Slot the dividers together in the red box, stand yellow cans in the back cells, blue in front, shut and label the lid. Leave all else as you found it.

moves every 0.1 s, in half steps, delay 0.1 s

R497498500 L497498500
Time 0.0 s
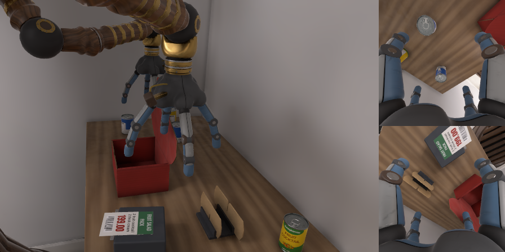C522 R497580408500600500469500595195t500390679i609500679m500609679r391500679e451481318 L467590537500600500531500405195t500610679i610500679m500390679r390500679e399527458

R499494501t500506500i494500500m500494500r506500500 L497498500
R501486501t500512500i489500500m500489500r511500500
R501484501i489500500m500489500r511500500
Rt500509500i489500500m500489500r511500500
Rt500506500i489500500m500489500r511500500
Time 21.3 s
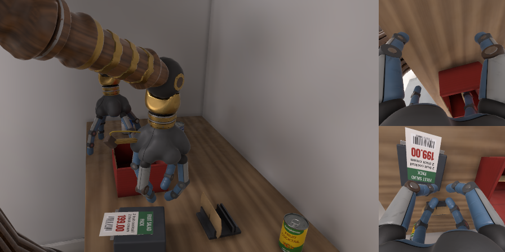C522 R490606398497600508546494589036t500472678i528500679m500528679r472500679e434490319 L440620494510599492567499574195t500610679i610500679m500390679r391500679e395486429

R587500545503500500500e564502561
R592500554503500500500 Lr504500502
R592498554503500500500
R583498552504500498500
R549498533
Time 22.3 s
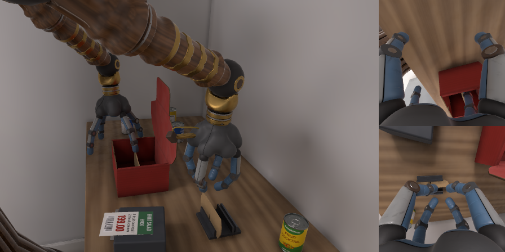C522 R519606412496599512546491589036t500472678i528500679m500528679r472500679e453490340 L440620494510599492567499574195t500610679i610500679m500390679r391500679e395486428

R499500504
hold
Lr505500502
hold
hold
R497520500e507504515 Lr505500502
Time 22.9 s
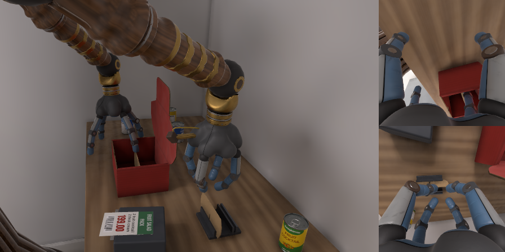C522 R520606413496599512546491589036t500472678i528500679m500528679r472500679e453490340 L441620494510599492567500574195t500610679i610500679m500390679r390500679e395486428

R497542500499498501500
R497548500
R497540500
R496532499
R497526500
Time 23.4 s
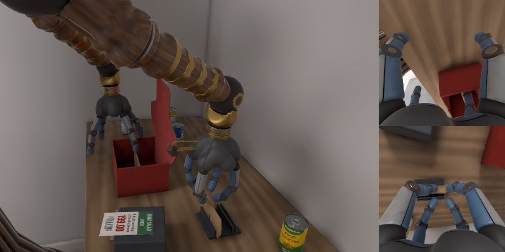C522 R520616413495599512545491589036t500472678i528500679m500528679r472500679e454494346 L441620495510599492567500574195t500610679i610500679m500390679r390500679e395486428

R499514501
hold
hold
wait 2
R496496499
hold
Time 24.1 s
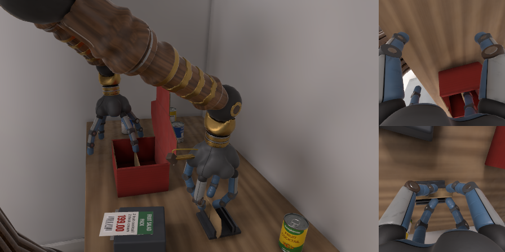C522 R520620413495599512545491589036t500472678i528500679m500528679r472500679e453496348 L441620494510599492567500574195t500610679i610500679m500390679r390500679e395486428

hold
hold
Rt500504501i495500500m500495500r505500500
hold
Rt500504501i495500500m500494500r505500500
Rt500506500i494500500m500494500r506500500
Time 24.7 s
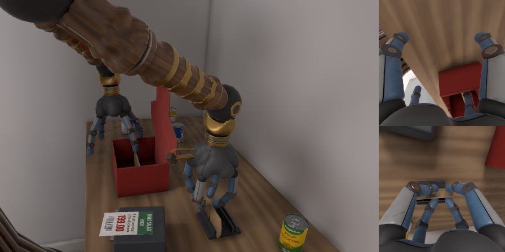C522 R519620412495599512545491589030t500475679i525500679m500525679r475500679e453496348 L441620494510599492567500574195t500610679i610500679m500390679r390500679e395486428

Rt500506500i494500500m500494500r506500500 Lr505500501
Rt500506500i494500500m500494500r506500500
Rt500506499i494500499m500494499r506500499
Rt500506499i494500499m500494499r506500499
Rt500506500i494500500m500494500r506500500
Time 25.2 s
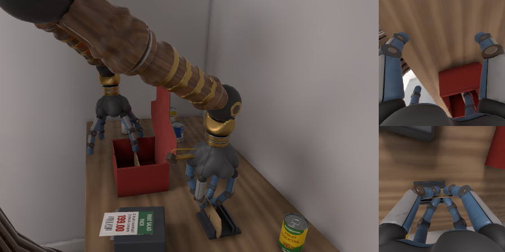C522 R519620412495599512545491589014t500483679i517500679m500517679r483500679e453496348 L441620494509599492567500574195t500610679i610500679m500390679r391500678e395486428

Rt500505500i495500500m500495500r505500500 Lr505500502
Rt500502499i497500498m500496498r503500498
Rt500506495i491500493m501490493r510499493
Rt500510492i485500489m501484488r516499489
Rt500511493i484501490m501483489r517499490
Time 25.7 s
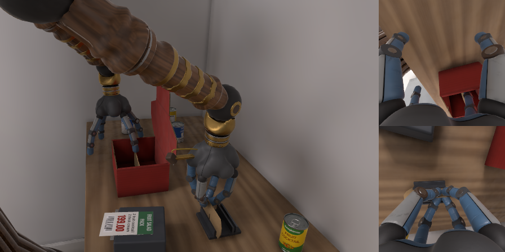C522 R519620412495599512545491589007t500487679i513500679m499513679r487501679e453496348 L441620494509599492567500574195t500610679i610500679m500390679r390500678e395486428

Rr515499490 Lr505500503
Ri486501492m501485491r515499491
Lr505500503
hold
hold
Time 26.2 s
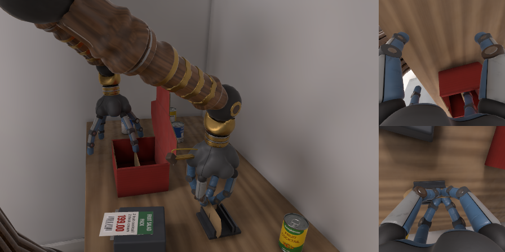C522 R519620412495599512545491589005t500488678i512499677m499512678r488501677e453496348 L441620494510599492567499574195t500610679i610500679m500390679r390500679e395486428

R494470500 Lr505500502
R487442499500498500500e503474465
R476428496500486500500e503464453
R462424494500472500500e500462450 Lr506500501
R450422491500464500500e497460448
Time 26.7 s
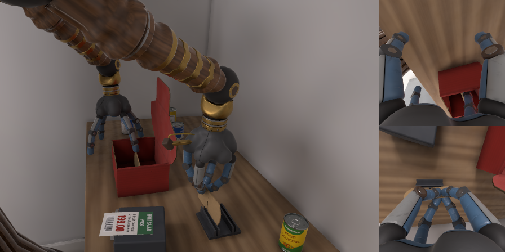C522 R516608412495599512538491592005t500488678i512499677m499512678r488501677e453491340 L441620494510599492567500574195t500610679i610500679m500390679r390500679e395486428

R442428491501462501500e496458449
R430448492500462503500i486502492r514498491
R419468489500462503500
R409484488500462503500 Lr504500502
R405494487499464501500
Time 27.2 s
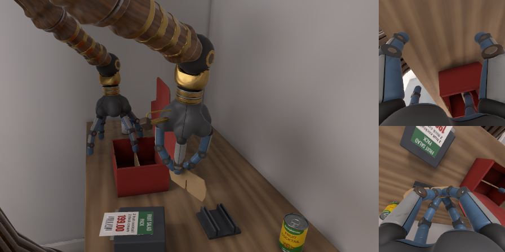C522 R497593409492599509503491600004t500488678i512499677m499512678r488501677e449481325 L441620494509599492567500574195t500610679i610500679m500390679r391500679e395486428

R403498485499464501500e484480468
R405500487500462503500
R414500498500462503500
R423500517500464503500
R446498548499464501500
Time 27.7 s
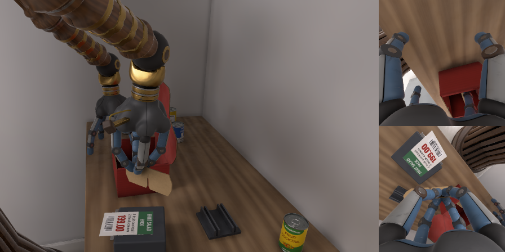C522 R470593407489599506466491593004t500488678i512499677m499512678r488501677e445476317 L440620494510599492567500574195t500610679i610500679m500390679r390500679e395486429

R465498574499462501500t500511494i486503492m502485491r514497492
R475498590500462500500
R480498597500464500500
R480498597500464500500
R478498595500464500500
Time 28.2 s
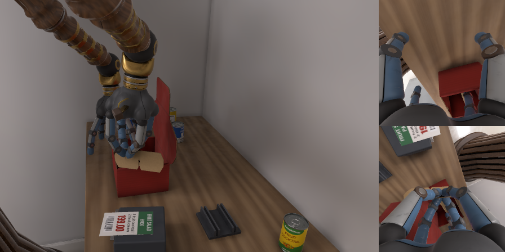C522 R464593430487599501435491575004t500488678i512500677m499512678r488501678e459480337 L441620495510599492567500574195t500610679i610500679m500390679r390500679e395486428

R480498594500464500500
R480498597500464500500
R480500597500464500500
R479498588501466499500e530502593
R487498554501480499500e518498556
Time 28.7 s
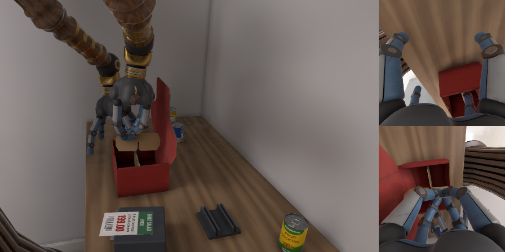C522 R459593454487599496415491551004t500488678i512500677m499512678r488501678e468482359 L441620494510599492567500574195t500610679i610500679m500390679r390500679e395486428

R496498518
R497498500t500511493i486503492r515496491
hold
hold
Lr505500502
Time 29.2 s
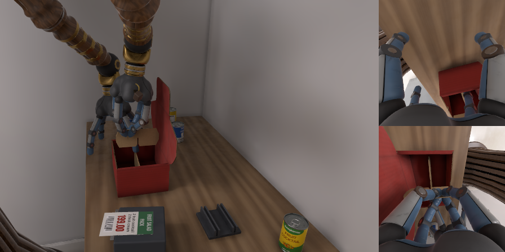C522 R458593458488599496412491546004t500488678i512500677m499512678r488501677e471482366 L441620494510599492567499574195t500610679i610500679m500390679r390500679e395486428

hold
R499500504
hold
hold
hold
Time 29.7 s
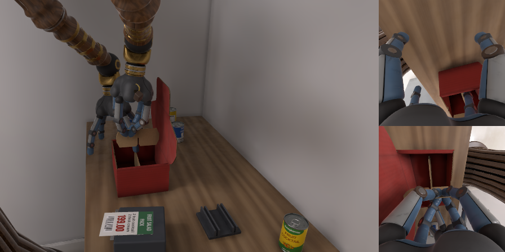C522 R458593459488599496412491547004t500488678i512500677m499512678r488501677e471482366 L441620494510599492567500574195t500610679i610500679m500390679r390500679e395486428

R497520497
R497540497497500500500
R497548500
R497542503 Lr506499502
R497524500
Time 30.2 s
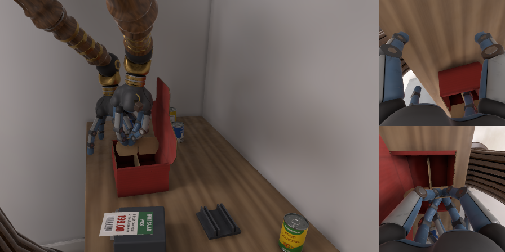C522 R458602458487599495412491547004t500488678i512500677m499512678r488501677e469485368 L441620494510599492567500574195t500610679i610500679m500390679r390500679e395486428

R497508500
Ri487504492m503485491r515495491
R496498502
Lr505501501
hold
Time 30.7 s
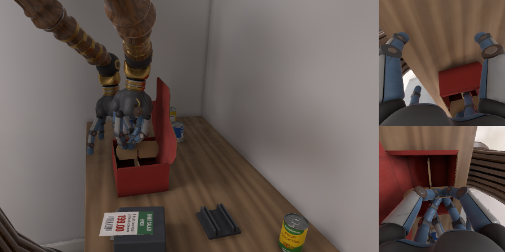C522 R458604458488599495412492547004t500488678i512500677m500512678r488500677e468487369 L441620494510599492567500574195t500610679i610500679m500390679r391499679e395486428

R497504503 Lr504501501
R494514503499500499500
R494520503
R497520503
R499520501 Lr504501502
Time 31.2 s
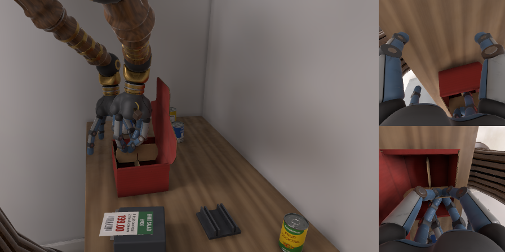C522 R458608458488599494412492547004t500488678i512500677m500512678r488500677e467489371 L441620494509599492567500574195t500610679i610500679m500390679r391500678e395486428

R497526500500502500500
R497530500
R499530501
R499530501 Lr505500503
R496530502
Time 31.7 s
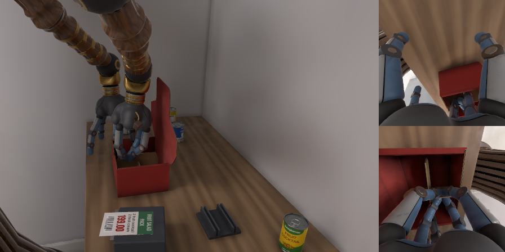C522 R458616458488599494412492548004t500488678i512500677m500512678r488500677e465492373 L441620494509599492567500574195t500610679i610500679m500390679r390501678e395486428

R496526502 Lr505499503
R497522500e497506511
R497514500 Lr505499502
hold
Lr505500501
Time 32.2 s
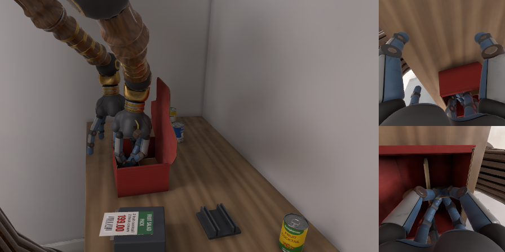C522 R458621458488599494412492547004t500488678i512500677m500512678r488501677e464495375 L441620494510599492567499574195t500610679i610500679m500390679r390500680e395486428

Ri487505492r514494492
hold
R499500501500500500500
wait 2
Lr505499501
R499498501500500500500
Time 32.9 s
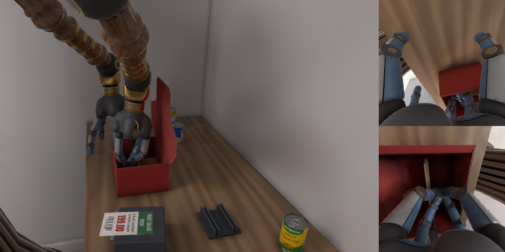C522 R458621458489599495412492547004t500488678i512500677m500512678r488501677e463495375 L441620494510599492567500574195t500610679i610500679m500390679r390500679e395486428

hold
hold
hold
Rt500508495i491503495m503489494r510496494 L496484502
Rt500502499i497501499m501497499r503499499 L496466502r505499502
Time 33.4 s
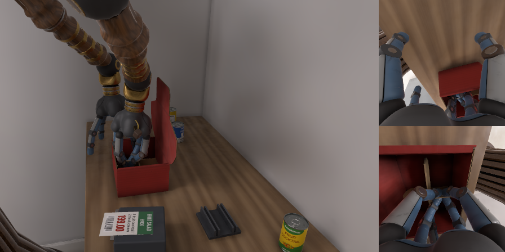C522 R458621458489599495412492547005t500488678i512500677m500512678r488500678e464495375 L440619495509599492567500574195t500610679i610500679m500390679r393500679e395485428

Rt500499500i501500500m500501500r499500500 L497458500r501500501
Rt500499500i501500500m500501500r499500500 L497458500r497501500
R497500500t500498499i502501499m500502499r498499499 L496458502r496501499e503480489
L499460501e503482489
L499476501
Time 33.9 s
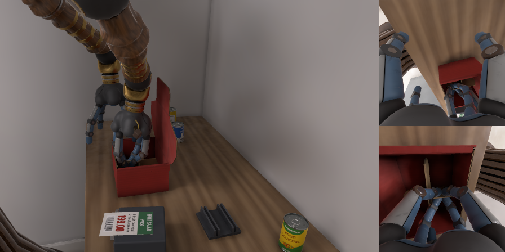C522 R458621458488599495412492547010t500485677i514499677m499515678r486501677e463495374 L440608494509599493567499574195t500610679i610500679m500390679r391500679e396478423

hold
hold
hold
hold
Rr499499501
R497500500497500500500
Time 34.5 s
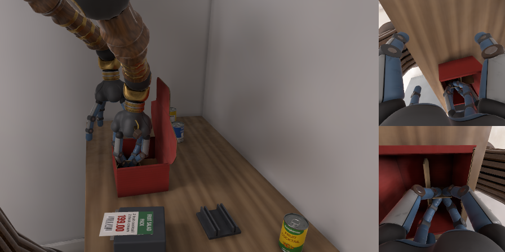C522 R458621458488599495412492547011t500485677i515500677m499515678r486501677e464495374 L440607495508599493567500574195t500610679i610500679m500390679r391500679e396478423

Ri500501500
Ri500500501
hold
Rr500499500
R497482500t500493501i507500500m501507501r492499501 L495490514t500494500i494500500m500506500r505500500
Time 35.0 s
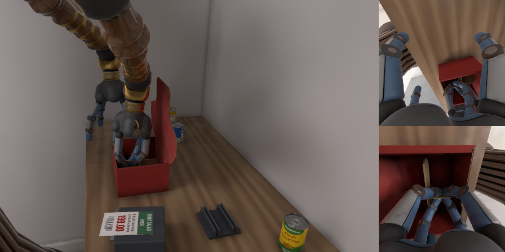C522 R458621458488599494412493547011t500485677i515500678m499515678r485501678e464495375 L440607495508599493567500574195t500610679i610500679m500390679r391500679e396478423

R497450500t500487501i513500500m501513501r484499501 L488474541500502500500t500489500i489500500m500511500r511500500
R501424493t500482501i519500501m501518501r480500501 L491472555500512500500t500488500i488500500m500512500r511500500
R505414480500500500500t500481501i521500501m500520501r480500501 L504482551500526500500t500491500i489500500m500511500r511500500
R513414463501500499500t500481501i521500501m500520501r482500501 L512492545501534501500t500494500i489500500m500511500r511500500e501542531
R521418446503500497500t500481500i520500500m500520500r482500500 L517496541501536501500t500495500i489500500m500511500r511500500e498544534
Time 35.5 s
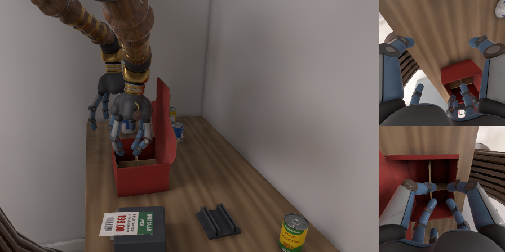C522 R459604455489599494412493547050t500464679i534500679m500534679r464500679e467488368 L441602505507599492576500565172t500596679i595500679m500405679r404500679e398481427

R524422434500500497500t500482500i519500500m500520500r482500500 L518500536500536500500t500495500i489500500m500511500r511500500e501542537
R525424430500500497500m500514500 L519500538500536500500t500493500i489500500m500511500r511500500
R528426430500500497500e505434425 L518500539503536500500t500492500i489500500m500511500r511500500
R528426430500500497500e501430426 L518500539501536499500t500492500i489500500m500511500r511500500
R527426431501498496500 L519500538500536500500t500492500i488500500m500512500r511500500
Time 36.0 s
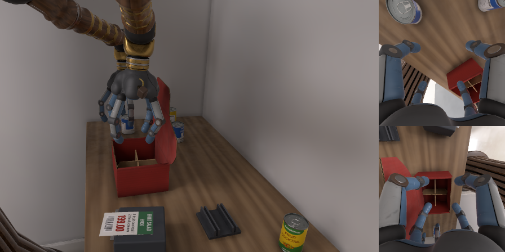C522 R467583436493600496412496547093t500444679i556500679m500556679r444500679e470471347 L446602516502600492594500534145t500586679i579500679m500421679r421500679e398492436

R528426433 L518500539500536500500t500491500i488500500m500512500r511500500
R538438437500500497500 L519500538501536499500t500491500i488500500m500512500r512500500
R557456446501500496500 L519500538501536499500t500491500i488500500m500512500r512500500
R575474456501500496500 L519500538500536500500t500491500i495500500m500505500r511500500
R590488461500500497500 L519500538500536500500t500489500i495500500m500505500r506500500
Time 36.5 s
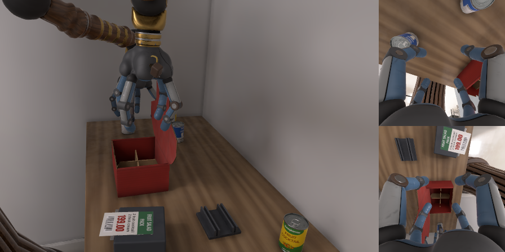C522 R479567419497600498411499546094t500444679i556500679m500557679r444500679e466455328 L452603526499600492600501498115t500573679i562500679m500438679r438500679e398501447

R597496465501500496500 L518500539503536500500t500488500i496500500m500504500r504500500
R600498468503500494500 L519500538503536500500t500493500i499500500m500501500
R597498468e507486504 L518500536501536499500t500493498i487500497m500513497r512500497
R595498467500500494500 L516500538500536500500t500498500i498500500m500502500r501500500
R595496467501500493500 L519500538500536500500t500494499i492500499m500508499r507500499
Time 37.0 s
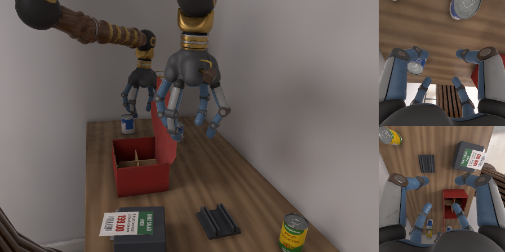C522 R507567409500600500411500546094t500444679i556500679m500557679r444500679e466449326 L458603536495600495593503464093t500559678i554500678m500446678r447500678e399507458

R595498467503500494500 L519500538501536499500t500498501i504500501m500496501r495500501
R597498468501500493500 L518498536501536499500t500499500
R597498468501500493500e515506525 L516498538501536499500
R597496468501500493500e516502527 L519500538501536499500
R597496468501500493500e518508531 L519502538501536501500
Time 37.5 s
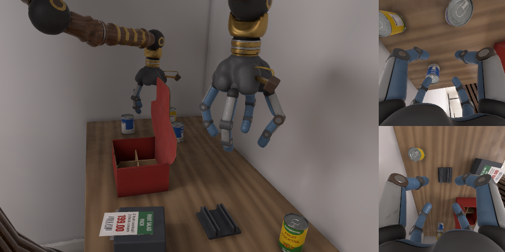C522 R538567399505600502411504546094t500444679i556500679m500557679r444500679e469449330 L465603547493600498572504431093t500557679i556500679m500444679r444500679e402512472

R597498468501500493500e519516538 L519500538501536501500i501500500m500499500
R597498468501500493500e519518543 L519498538501536499500
R594498468501500493500e522522552 L516498538501536499500
R595498467501500493500e524526562 L516500538501538499500
R572496474 L518500536501538499500
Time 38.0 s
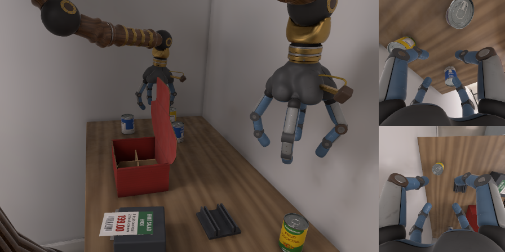C522 R564567390509600503411506546094t500444679i556500679m500557679r444500679e473452339 L470603557492600502546505411094t500557679i557500679m500443679r444500679e404513480

R528498491 L518500536500536500500
L518498536500536500500
R494496500 L518498536503536500500
L518498536503536500500
L518498536501536499500
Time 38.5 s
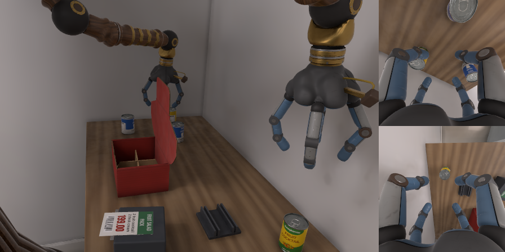C522 R570567388510599504411508546094t500443679i556500679m500557679r444500679e475454344 L476603568492599506508507401094t500557679i557500679m500443679r444500679e408513492

L518500536501536499500
L518500536501536499500
L519498538501536499500
L518498536501536501500
L516498538501536501500
